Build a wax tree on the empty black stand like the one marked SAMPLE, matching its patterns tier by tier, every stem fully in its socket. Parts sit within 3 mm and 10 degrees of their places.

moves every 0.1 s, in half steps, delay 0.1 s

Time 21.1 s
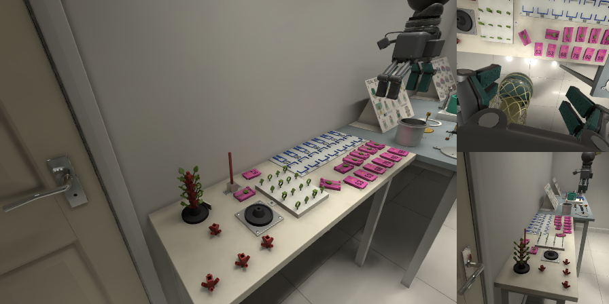C527 R614540398499600500592501540112e708419359

hold
B500500506
B500500520
R497500500 B500500538
R494500499 B500500551
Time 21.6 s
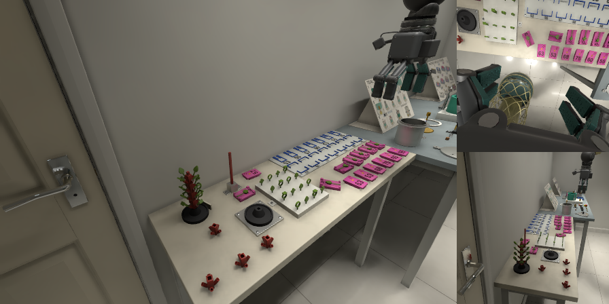C527 R606540395499600500589501545112e701419362

R493500497 B500500558
B500500556
B500500547
B500500531
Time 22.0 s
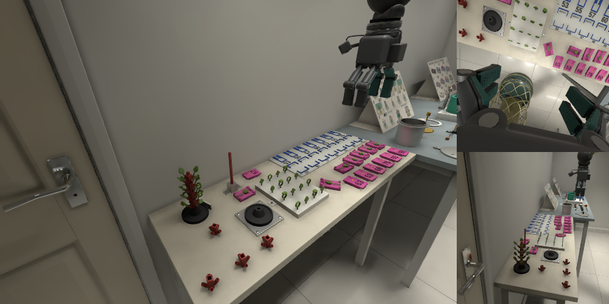C527 R583540385499600500581501558112e685419367

R503500500
R506500501
hold
hold
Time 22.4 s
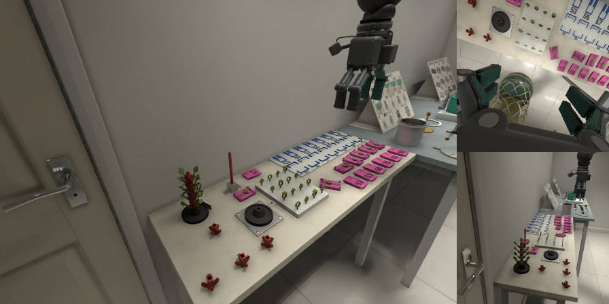C527 R578540383499600500579501561112e678419368

R497500500
hold
hold
R500498500500500500460
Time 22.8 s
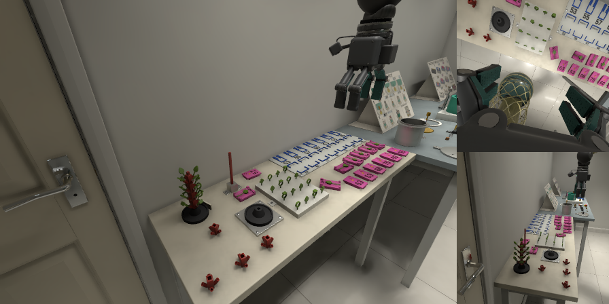C527 R578540383499600500579501561112e679419368

R500496500500500500460
R499488498500500500460
R497468500500500500460
R490448503500500500460
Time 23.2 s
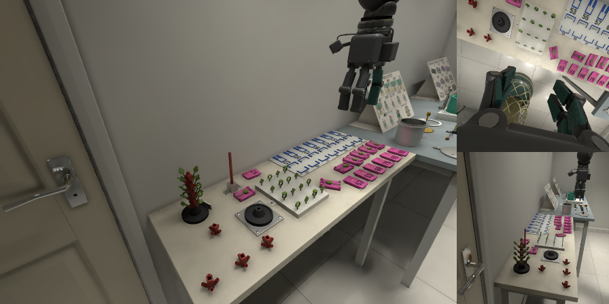C527 R578538383499600500579501561065e679418368

R459446515500494500475
R424456528500486500500e454518518
R398486536499470498500e426538538
R387514542500454500500e411556551
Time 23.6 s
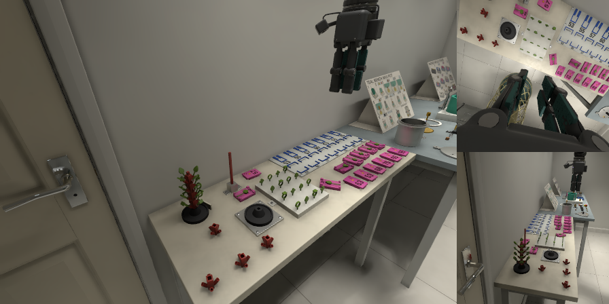C527 R567527387499600500574501567030e676419368

R388534543500444500500e406568558
R391544541500438500500e408576556
R395554539501434502500e408582551
R396558537501434502500e413586543
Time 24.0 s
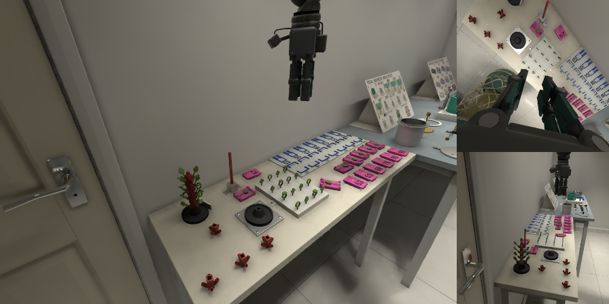C527 R541536398501600499533501594030e651437382

R396560537501434502500e411590537
R398562536501434502500e413592530
R400564535501434502500e413596523
R400566535501434502500
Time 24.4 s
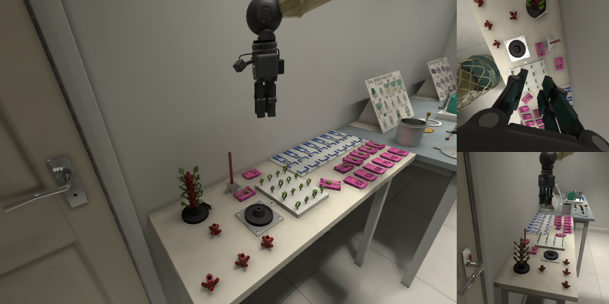C527 R521547405501600499490501600030e636452388

R402568536501438502500
R404572534501444504500
R415576529501460504500
R430582526502476503500
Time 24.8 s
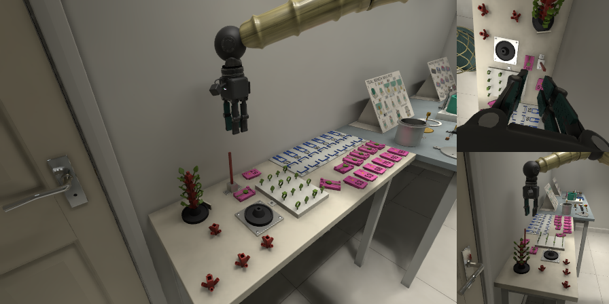C527 R500562413500600499449501586030e616474389

R457576516e453572492
R482564506e481546501
R497540502e495522503
R502518499
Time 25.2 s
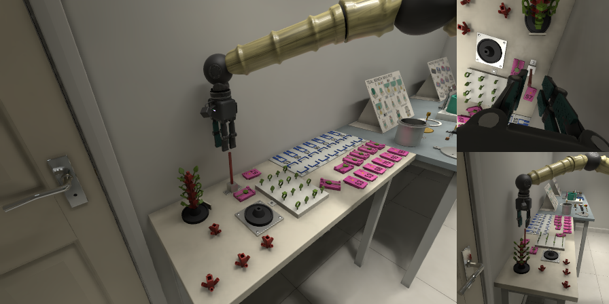C527 R493577416500600499443501582030e605490387

R500506497
R499502498
hold
hold
hold
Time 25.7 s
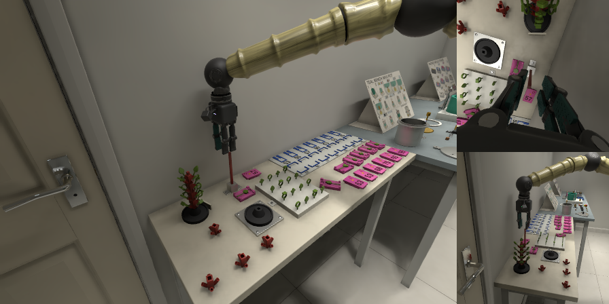C527 R492578416499600500443500582030e605491387

R500514497
R501530494500498497500
R500540493
R498542494500500500500
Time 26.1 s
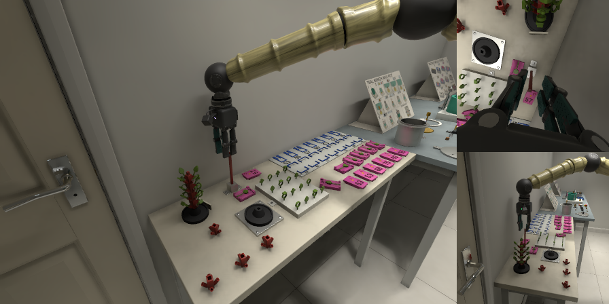C527 R493582415501600500443500582030e604493387

R499532496
R502520496
R500510497
R500504500500500500470
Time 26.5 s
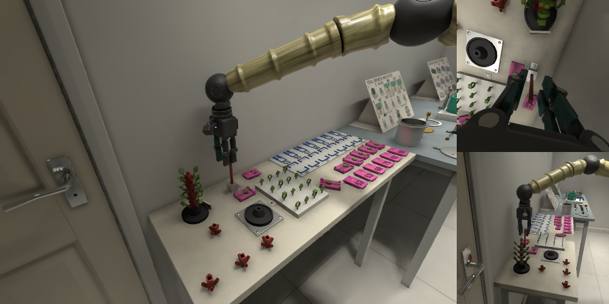C527 R493589415500600500443500582030e603496387

R500500500
hold
hold
hold
